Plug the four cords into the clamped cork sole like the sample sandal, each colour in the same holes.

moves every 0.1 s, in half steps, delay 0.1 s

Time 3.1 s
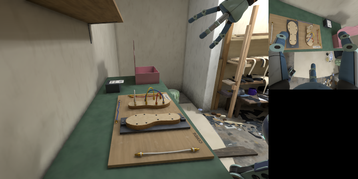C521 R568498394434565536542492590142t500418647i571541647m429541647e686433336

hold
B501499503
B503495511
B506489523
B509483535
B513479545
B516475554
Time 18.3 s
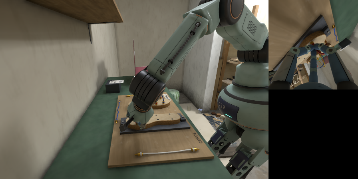C521 R497580371489578561473439574000t500493645i509504647m495503648e567482369

R500496500
Rt500504498i489496494m510494494
Rt500505498i488495494m511494493
Rt500506497i487495493m512493492
Ri486494492m513493491
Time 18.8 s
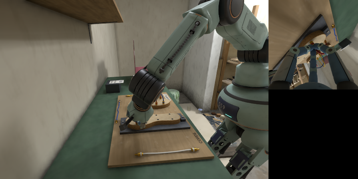C521 R497579371489579561473439574000t500493646i509503647m495503648e567482370

Rt500507496i485494491m515492490
hold
R500502498t500501498i492498494m507496494
Rt500490500i504505498m493504498
R502498498t500482501i513510499m484510499
R502490498498496500500t500483502i514511500m483511500
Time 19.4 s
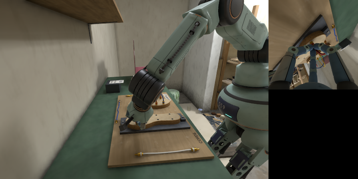C521 R497579371489579561473439574012t500484645i512506645m489505646e567482369

R500482498496492496500
R498476500495486492500i505503501m494504501
R498470504493474487500m498501500
R497462508490464481500
R495464516490454475500
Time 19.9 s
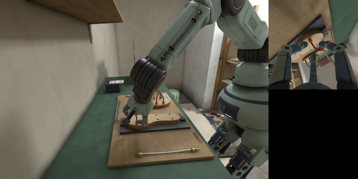C521 R497572371486583554453447571037t500474647i523513647m477513647e570473373

R494472523489448471500
R494480525492446473500
R492484527492446475500
R494488529494444476500
R494490529494444478500
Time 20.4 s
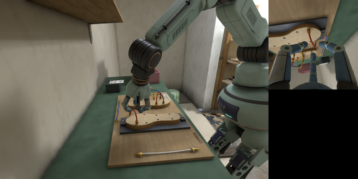C521 R495567377485590540417466544037t500474647i523513647m477513647e572465381

R492492529496442480500
R492496529496440482500
R492498529498442482500
R492498529501440484500
R494502527501440486500
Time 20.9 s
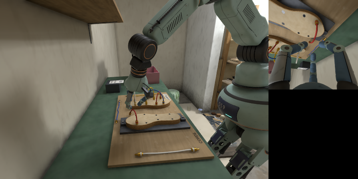C521 R493566385482595527402486487037t500474647i523513647m477513647e574459390

R496504526501440486500
R494506527503438488500
R494508527505440490500
R496510524505440490500
R498514526505438490500
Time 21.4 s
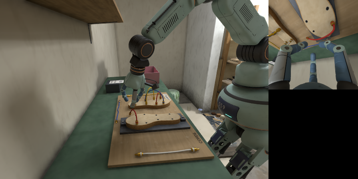C521 R492568392480596520423497436037t500474647i523513647m477513647e574457395

R498516526505438492500
R500518526507440493500
R500520524507438493500
R502520524507440493500
R502518520508446495500
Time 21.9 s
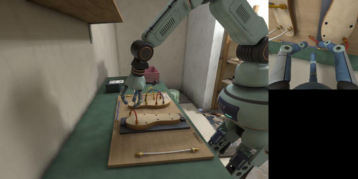C521 R492572398478597514466506406037t500474647i523513647m477513647e573458399

R501516516506456497500
R501510508504468498500
R500504504504480500500
R500502502502490500500
hold
